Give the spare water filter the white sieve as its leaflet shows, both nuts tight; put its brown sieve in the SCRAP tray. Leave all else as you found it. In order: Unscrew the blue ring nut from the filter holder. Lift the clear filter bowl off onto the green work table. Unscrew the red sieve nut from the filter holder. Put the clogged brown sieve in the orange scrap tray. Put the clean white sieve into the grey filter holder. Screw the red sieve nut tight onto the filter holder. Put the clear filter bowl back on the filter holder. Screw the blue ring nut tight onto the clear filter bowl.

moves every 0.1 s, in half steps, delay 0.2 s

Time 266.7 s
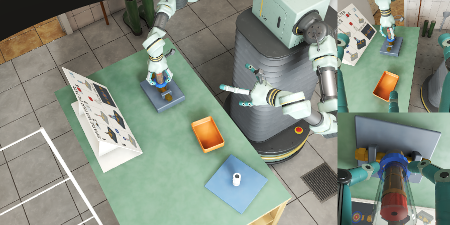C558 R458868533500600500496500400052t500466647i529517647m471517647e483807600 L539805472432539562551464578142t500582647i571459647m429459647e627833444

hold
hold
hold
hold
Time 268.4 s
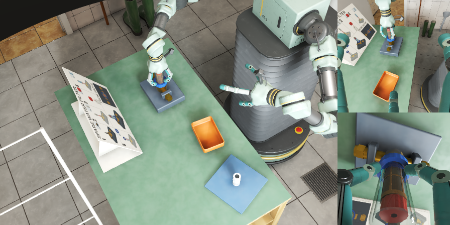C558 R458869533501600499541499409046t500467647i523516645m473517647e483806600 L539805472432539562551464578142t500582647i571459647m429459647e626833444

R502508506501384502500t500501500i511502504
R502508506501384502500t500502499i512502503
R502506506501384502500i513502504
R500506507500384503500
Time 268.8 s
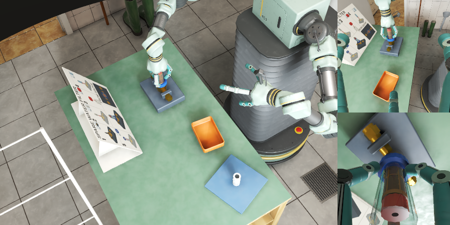C558 R458869533501600500588499453046t500467647i524516646m473516647e483803599 L539805472432539562551464578142t500582647i571459647m429459647e626833444

R499506506500384503500i513502503
R500506507498386501500
R499506506500386500500i512502503
R499506506500384500500i512502503
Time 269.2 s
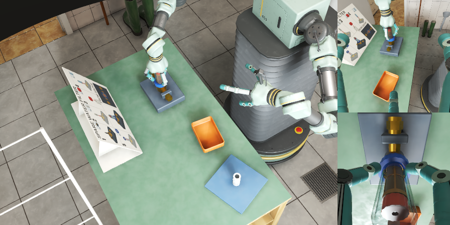C558 R459869533500600500599500517047t500468646i526516647m473516646e484801599 L539805472432539562551464578142t500582647i571459647m429459647e626833444

R499504506498384501500
R500506507498384501500
R499500506498386501500i496500498
R501502504501386502500i491499497
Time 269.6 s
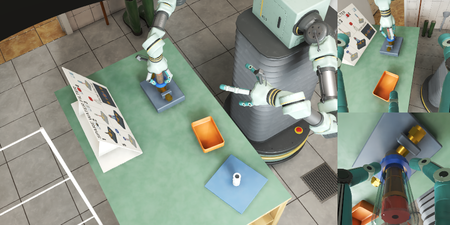C558 R458869533500600500568500574053t500468646i537517650m472515646e484800599 L539805472432539562551464578142t500582647i571459647m429459647e626833444

R501502504501386502500t500502500i489498497m503501500
R501502504500384503500t500507498i486494496m509497498
R499502506498384501500t500512496i483491494m516493495
R499504506500384500500t500511496i484491494
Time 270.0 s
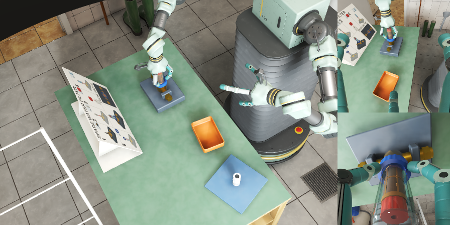C558 R459869533500600500501500600044t500472646i527515646m472513646e484798599 L539805472432539562551464578142t500582647i571459647m429459647e626833444

R498506504500386500500t500505498i489494496m512496496
R500506503500386500500t500503499i493496498m509499498
R500506503500386500500t500501500i495498499m507500499
R500506503500384500500t500501500i496499499m506501499
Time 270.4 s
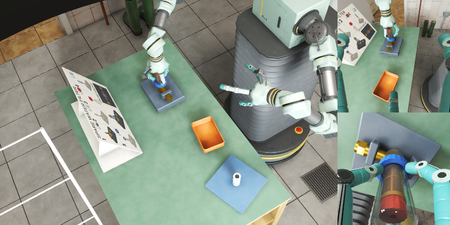C558 R459869534500600500440500580044t500472645i526514646m471512646e484797598 L539805472432539562551464578142t500582647i571459647m429459647e626833444

R500506503500384500500t500499500i498499499m504502499
R500506503500384500500i499500500m503502500
R500506503500384500500t500498500
R501508504500384500500t500501500i496499499m506501499
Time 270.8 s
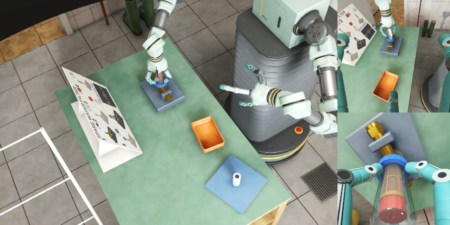C558 R458869533500600500403500526044t500471645i526514646m471512646e485796598 L539805472432539562551464578142t500582647i571459647m429459647e626833444

R501508504500386500500t500504499i492497498m510499498
R501508504500412500500t500508498i488495496m513496496
R501508504500448500500
R501508504500478500500t500507498
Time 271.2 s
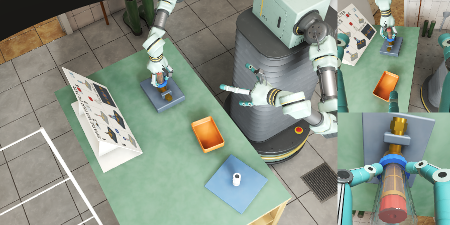C558 R459869533500600500405500468044t500471645i527514646m472512645e485795598 L539805472432539562551464578142t500582647i571459647m429459647e626833444

Rt500506498i489495497m512497497
Ri490496497m511497497
hold
R500498503t500505499i491496498m510498498
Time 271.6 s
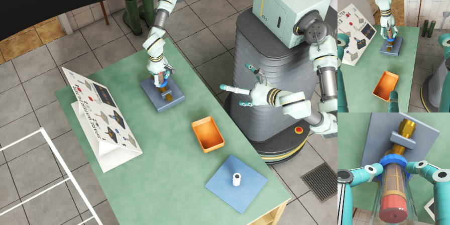C558 R459869533500600500407500463044t500472645i527514646m472513645e485795598 L539805472432539562551464578142t500582647i571459647m429459647e626833444

R500494503t500502500i494498499m507500499
R500490503500514500500t500497501i500501500m502503500
R501490504500556500500t500495501i502503501m499504501
R501492504500600500500t500494501i503503501m497504501
R502494503500632500500
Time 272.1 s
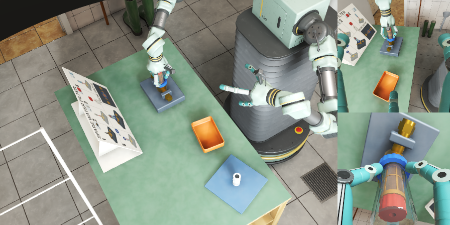C558 R458868534500600500402500478047t500468646i527515646m473515646e485794598 L538805472432539562551464578142t500582647i571459647m429459647e626833444

R502496503500644500500t500499500
R502498503500648500500
R501498504500648500500
R501498504498648501500
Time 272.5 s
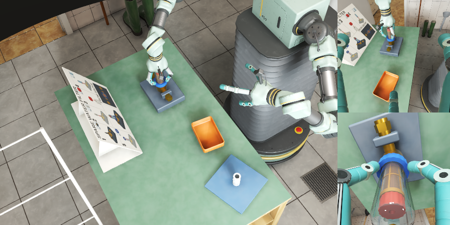C558 R458868533500600500412500547052t500466647i529517647m470517647e485795598 L539805472432539562551464578142t500582647i571459647m429459647e626833444

R502498503498646501500
R502498503498646501500
R502498503500648500500
R502498503500648500500
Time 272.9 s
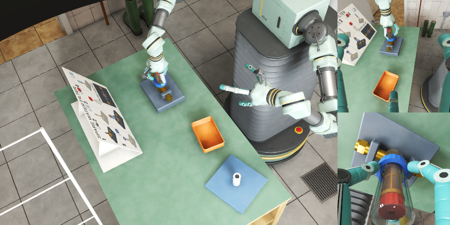C558 R458868534500600500477500597052t500466647i529517647m470517647e484796599 L539805472432539562551464578142t500582647i571459647m429459647e626833444

R501498502500648500500
R501498502500646500500
R501498504500648500500
R501498504498648501500
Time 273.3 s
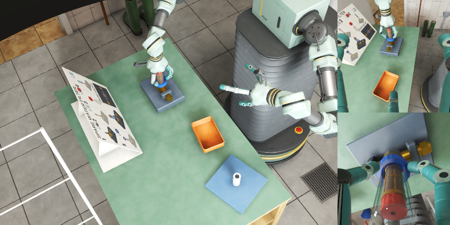C558 R458868533500600500558500582052t500466647i529517647m470517647e484797599 L539805472432539562551464578142t500582647i571459647m429459647e626833444

R501498504498648501500
R502498503498646501500
R502496503499646498500e499522496
R502496503499648498500
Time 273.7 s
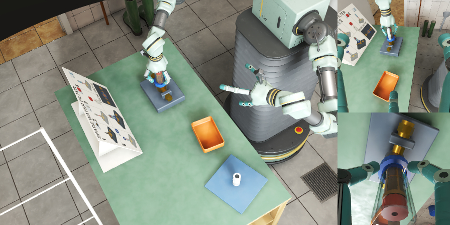C558 R458868534500600500599500511052t500466647i529517647m470517647e484799599 L539805472432539562551464578142t500582647i571459647m429459647e626833444

R502498503499648498500
R502498503500648500500
R502498503500648500500
R502498503500648500500
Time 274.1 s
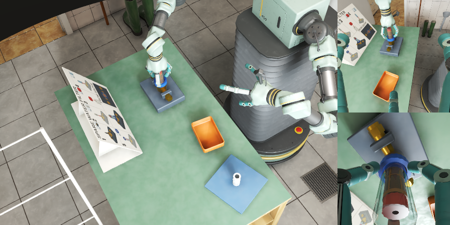C558 R458868534500600500574500432052t500466647i529517647m470517647e483802600 L539805472432539562551464578142t500582647i571459647m429459647e627833444

R502498503500648500500
R502498503500646500500
R500498503500632500500
R501498502500590500500
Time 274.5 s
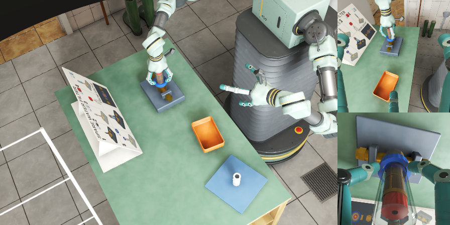C558 R458868534500600500498500400052t500466647i529517647m470517647e483804600 L539805472432539562551464578142t500582647i571459647m429459647e627833444

hold
R502496503498516501500
hold
hold
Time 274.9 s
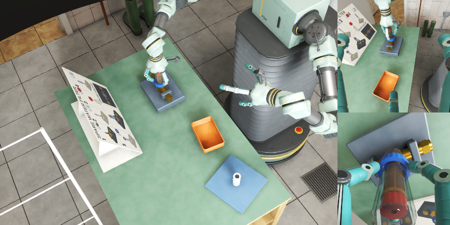C558 R458868533500600500459500409052t500466647i529517647m470517647e483806600 L539805472432539562551464578142t500582647i571459647m429459647e627833444

hold
Rt500502500i498499500m502499500
R501504502t500504499i494497498m505497498
R501514502t500501500i498499500m501499500
R502518503t500506498i492495497m508495497
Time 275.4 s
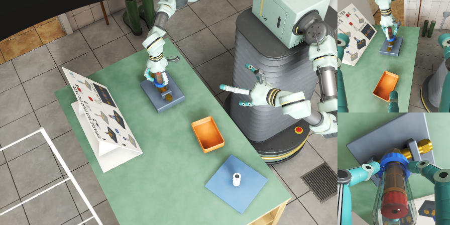C558 R458868534500600500459500409049t500468646i528516647m472516646e483806600 L539805472432539562551464578142t500582647i571459647m429459647e627833444

R501520504500498500500t500513496i484491494m516491494
R500518507502474499500t500500501i502501502m499500501
R499512506503438500500i505503503
R499510506503406500500t500497501i507504503m498500501
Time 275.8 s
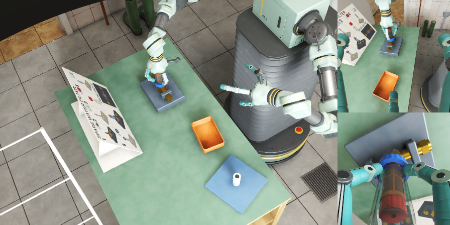C558 R459869533500600499461499408040t500471645i522513644m474515646e483807600 L539805472432539562551464578142t500582647i571459647m429459647e626833444

R499510506503390500500t500497501i508504503m499501501
R499510506500386500500t500497501i508504503
R501510504500386500500i509504504m499501501
R502510506501384502500t500498501i509504504
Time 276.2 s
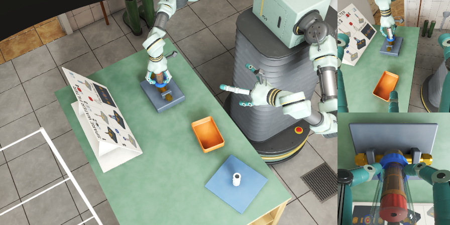C558 R458869533500600500516499401044t500469646i523515645m473516647e483804600 L539805472432539562551464578142t500582647i571459647m429459647e626833444

R502508506501384502500i510504504m500500499
R502508506501384502500t500498501i511503504m501500499
R501508504501384502500i512502504
R502506506501384502500i512502504
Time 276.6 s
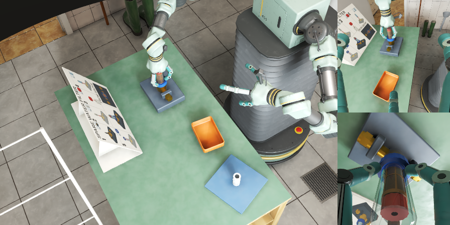C558 R458869533500600499578499438046t500467647i524516646m473516646e483802600 L539805472432539562551464578142t500582647i571459647m429459647e626833444

R500506507501384502500t500501499i513502504
R500506507501384502500t500502499i513502504
R500508507501386502500i513502503
R500506507498386501500
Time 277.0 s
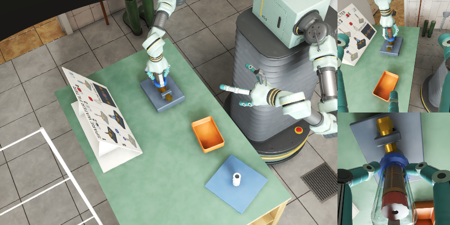C558 R459868533500600500600500491047t500468647i526516647m473516646e484800599 L539805472432539562551464578142t500582647i571459647m429459647e626833444

R500506507498384501500
R499506508498384501500
R498506507500384500500
R499502506500384500500i503501500
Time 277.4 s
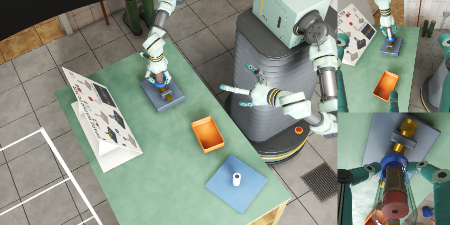C558 R459868533500600500585500553049t500469647i531516648m473516646e484798599 L539805472432539562551464578142t500582647i571459647m429459647e626833444

R501500504500386500500i493499498
R501502504498386501500t500501499i491498497
R501504504498386501500t500506498i487495496m508497498
R501504504501384502500t500512496i484491494m514493495
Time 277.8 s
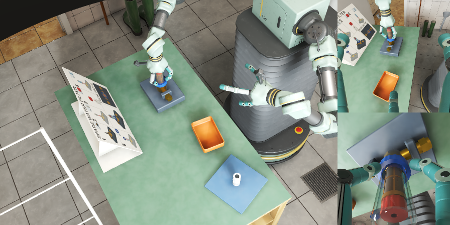C558 R459869533501600500534500594049t500469646i531517647m472515646e484797599 L539805472432539562551464578142t500582647i571459647m429459647e626833444

R499504506501384502500t500510497i486492495
R500506503501384502500t500509497i486493495m515494495
R500506503500386500500t500507498i489494496m513495496
R500506503500386500500t500506498i491495497m511497497
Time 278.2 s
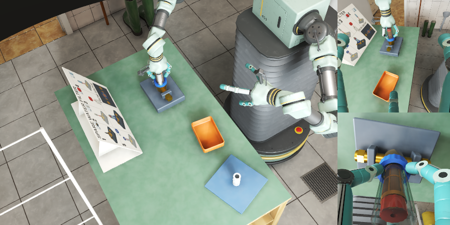C558 R459869533500600500470500595043t500472645i527515646m472513646e484796598 L539805472432539562551464578142t500582647i571459647m429459647e626833444

R500506503500386500500t500504499i492496498m509498498
R500506503500384500500i493497498m508498498
R500506503500384500500t500503499i494497498
R501508504500384500500i495498499m507499499
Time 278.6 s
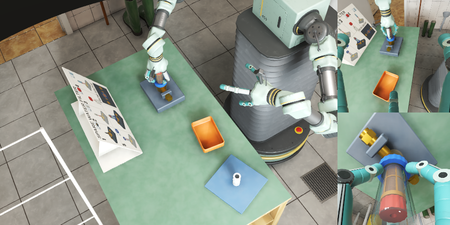C558 R459869533500600500418500557044t500472645i527515646m472513646e485795598 L539805472432539562551464578142t500582647i571459647m429459647e626833444

R501508504498384501500t500502500
R501508504498384501500
R499508506500394500500
R498510504500426500500i496498499m506500499
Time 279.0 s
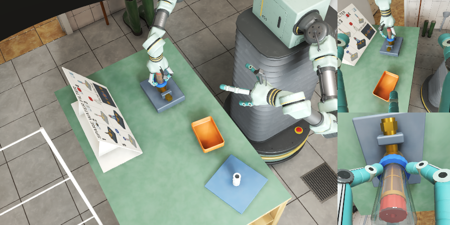C558 R459869533500600500400500495044t500472646i527515646m472513646e485794598 L539805472432539562551464578142t500582647i571459647m429459647e626833444

R500510503500460500500t500501500i497499500m505501500
Rt500500501i498500500m504501500
Rt500499500i499500500m503502500
Ri500501500m502502500
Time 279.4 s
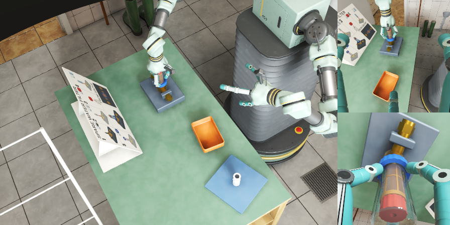C558 R459869533500600499407500463044t500472646i527515646m472513646e485794598 L539805472432539562551464578142t500582647i571459647m429459647e626833444

R500498503
R500490503t500498501m501503501
R501478504t500496501i502502501m500503501
R501472504t500495501i503502501m498503501
Rt500496500m497502500
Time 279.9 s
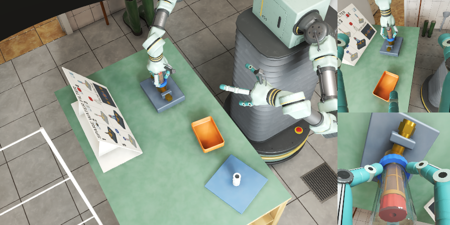C558 R458869533500600500407500463045t500470646i527515646m473515646e485793598 L539805472432539562551464578142t500582647i571459647m429459647e626833444

hold
Rm499501500
hold
hold
